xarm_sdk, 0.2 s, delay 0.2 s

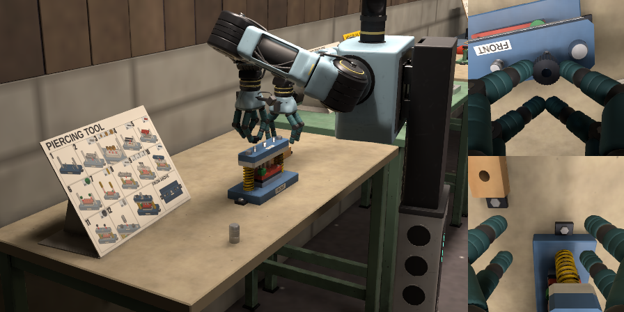R 363 -239 119, 0 0 -100, -99 16 0, 66, tips 19 -41 131, 19 41 131, -19 41 131, -19 -41 131. L 387 -14 180, 0 0 -100, 36 93 0, 19, tips 19 18 131, 19 -18 131, -19 -8 128, -19 7 127. Base. Camera -237 1608 665, 37 -88 -30, -92 -38 -1
right.set_servo_cartesian([362.7, -238.9, 119.5, -179.9, 0.3, -99.4])
right.set_gripper_position(504)
right.move_thumb(19.1, -41.3, 131.5)
right.move_index(18.6, 41.1, 131.1)
right.move_middle(-18.6, 41.3, 131.0)
right.move_ring(-18.6, -41.3, 131.1)
left.set_servo_cartesian([387.4, -14.2, 179.6, 179.9, -0.3, 158.6])
left.set_gripper_position(147)
left.move_thumb(18.5, 17.9, 130.7)
left.move_index(18.6, -17.6, 130.9)
left.move_middle(-18.6, -7.6, 127.6)
left.move_ring(-18.6, 6.9, 127.4)
base.move(0.0, 0.0, 0.0)

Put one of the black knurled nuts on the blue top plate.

right.set_gripper_position(507)
right.move_index(18.6, 41.9, 131.1)
right.move_middle(-18.6, 41.6, 131.1)
right.move_ring(-18.6, -41.5, 131.1)
left.set_servo_cartesian([386.9, -14.4, 166.8, 179.7, -0.2, 158.2])
left.set_gripper_position(30)
left.move_thumb(18.5, 9.9, 128.0)
left.move_index(18.6, -3.9, 125.9)
left.move_middle(-18.6, -7.2, 126.4)
left.move_ring(-18.6, 5.9, 126.3)
base.move(-0.1, 0.0, 0.0)
